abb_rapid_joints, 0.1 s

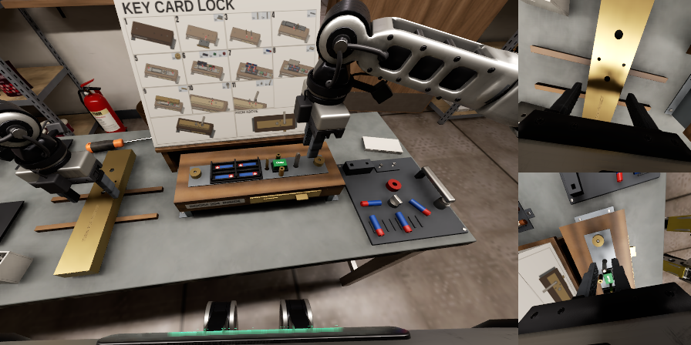R joints 81 35 -77 107 -95 100 -24, 416 -117 159, 1 0 -100, -100 -8 -1, 26. L joints 83 79 -100 110 -97 75 38, 369 380 57, 0 0 -100, 10 -99 0, 80. Torso joints 391. Base. Head -1 53. Camera 114 -1 468, 60 -1 -80, -2 -100 0
T_ROB_R: MoveAbsJ [80.6,35.4,-76.6,107.1,-95.3,99.5,-24.5], vmax, fine, tool0;
T_ROB_R: g_MoveTo 25.7;
T_ROB_L: MoveAbsJ [82.9,79.1,-99.8,110.3,-97.3,74.9,38.2], vmax, fine, tool0;
T_ROB_L: g_MoveTo 80.0;
Set_torso [391.1];
Set_base [0.0,0.0,0.0];
Set_head [-1.3,52.8];

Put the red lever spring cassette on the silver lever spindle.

T_ROB_R: MoveAbsJ [78.1,44.2,-76.6,110.0,-96.6,97.4,-30.9], vmax, fine, tool0;
T_ROB_R: g_MoveTo 45.7;
Set_base [-0.1,-0.1,0.0];
